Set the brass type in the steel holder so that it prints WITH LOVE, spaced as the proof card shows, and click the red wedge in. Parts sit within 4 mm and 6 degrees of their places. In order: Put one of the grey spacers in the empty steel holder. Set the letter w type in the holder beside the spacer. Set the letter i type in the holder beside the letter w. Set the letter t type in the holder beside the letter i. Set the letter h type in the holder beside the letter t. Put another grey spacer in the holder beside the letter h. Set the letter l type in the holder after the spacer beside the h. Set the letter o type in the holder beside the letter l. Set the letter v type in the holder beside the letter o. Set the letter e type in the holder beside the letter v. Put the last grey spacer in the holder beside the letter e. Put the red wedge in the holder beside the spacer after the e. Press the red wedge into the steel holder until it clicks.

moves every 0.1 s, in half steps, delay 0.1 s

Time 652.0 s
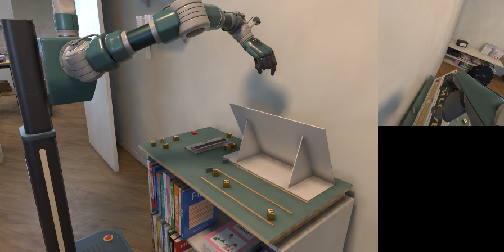C519 R578532507528594520558501418027t515518625i515576625m506544574r490541566l478539560e501485448

E368503
E385502
E414501
hold
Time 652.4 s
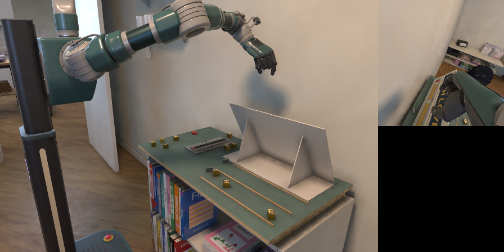C519 R578532507528594520558501418027t515518625i515576625m506544574r490541566l478539560e501485448

hold
hold
hold
hold
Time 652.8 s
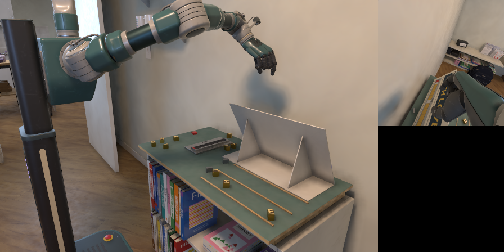C519 R578532507528594520558501418027t515518625i515576625m506544574r490541566l478539560e501485449

hold
hold
R485508493500496500500
R470522484500492500500
R451540469498486500500
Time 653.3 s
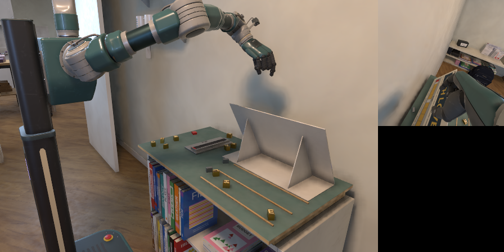C519 R576534506527594521559501419027t515518625i515576625m506544574r490541566l478539560e501485447

R434554460498478500500
R425562454500470500500
R421568453500464500500e477536390
R419572453498458502500
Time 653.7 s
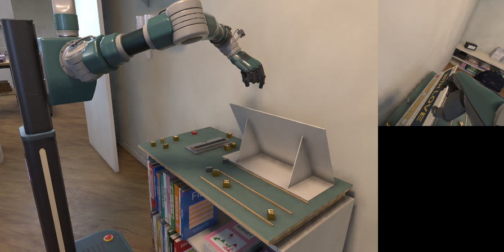C519 R562546497524594525573500431027t515518625i515576625m506544574r490541566l478539560e499490429

R421572455498456502500e466564394
R425574456500456502500
R429576457500454502500
R430578461498454500500
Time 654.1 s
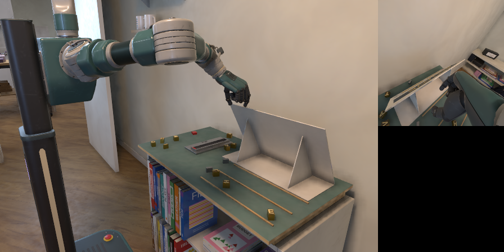C519 R546562487514594530591500458027t515518625i515576625m506544574r490541566l478539560e492502407

R433584463498454500500
R441590469498456500500
R448596472498458500500
R453604477500458500500
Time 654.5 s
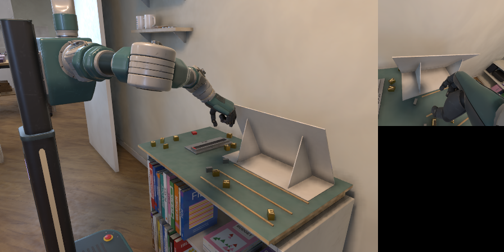C519 R532580480503595531600500491027t515518625i515576625m506544574r490541566l478539560e480515391

R459606482500460500500
R464602487498468500500
R471594493498476500500
R480572500500482500500
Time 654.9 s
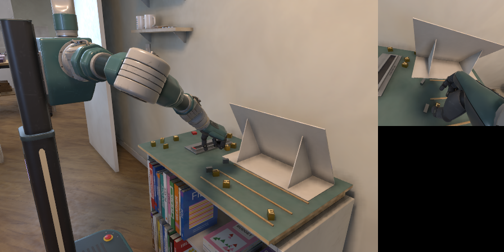C519 R523603476495595530598500517027t515518625i515576625m506544574r490541566l478539560e476519387

R489546506500490500500
R495522505500496500500
R498506502
hold
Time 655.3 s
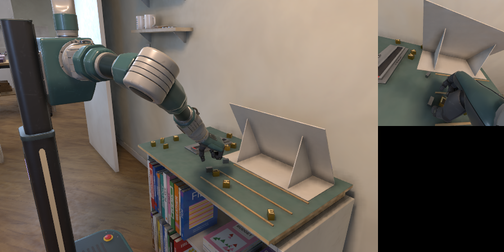C519 R521612477492595530597500524027t515518625i515576625m506544574r490541566l478539560e480519391

hold
R498498502
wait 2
R498508502
R497518504
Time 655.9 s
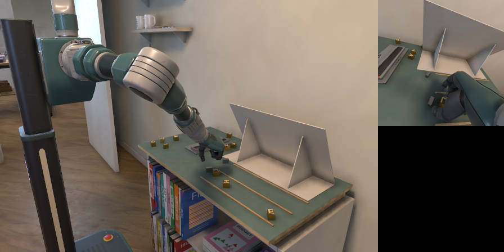C519 R521612477492595530597500524027t515518625i515576625m506544574r490541566l478539560e480519391

R499534506
R499546508e520518524
R496552511500498500500e520526524
R494550511e518528524
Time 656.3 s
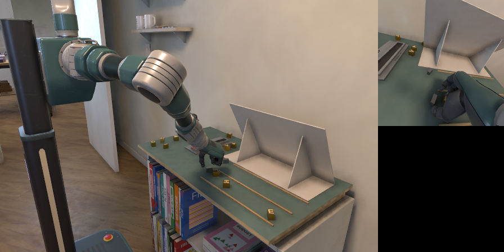C519 R521620478492595530597500524027t515518625i515576625m506544574r490541566l478539560e484521395

R496536511e513526519
R497524508502500498500e508516512
R495516503e505508507
Rt500501500e503512507
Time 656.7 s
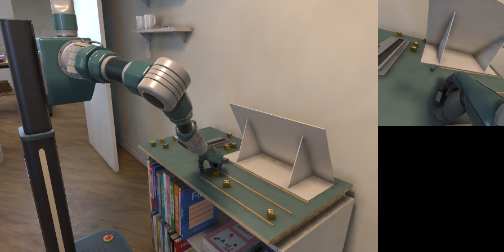C519 R521625480492595531597500525027t515517624i515576625m506544574r490541566l478539560e487525398

hold
R496516501
hold
hold
R496500501498504498500
